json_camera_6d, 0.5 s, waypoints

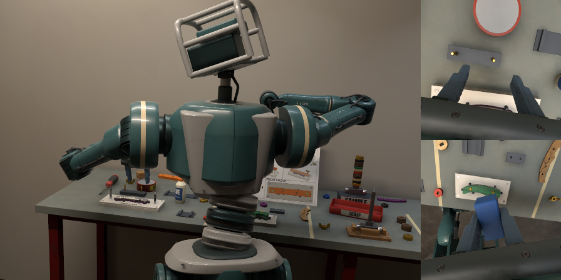R 187 68 1460, -5 97 22, 98 1 19, 30. L -284 156 1655, 3 90 45, 97 8 -22, 65. Base. Camera 1388, 5 -98 -21
{"right": {"position": [0.187, 0.068, 1.460], "rotation": [-0.185, -0.225, 0.957, 0.981, 0.011, 0.192], "gripper": 0.030}, "left": {"position": [-0.284, 0.156, 1.655], "rotation": [0.236, -0.438, 0.867, 0.972, 0.083, -0.222], "gripper": 0.065}, "base": [0.000, 0.000, 0.000]}

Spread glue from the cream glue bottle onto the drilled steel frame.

{"right": {"position": [0.187, 0.068, 1.460], "rotation": [-0.184, -0.226, 0.957, 0.981, 0.010, 0.192], "gripper": 0.021}, "left": {"position": [-0.173, 0.160, 1.588], "rotation": [0.279, -0.784, 0.554, 0.936, 0.095, -0.338], "gripper": 0.080}, "base": [0.000, 0.000, 0.000]}
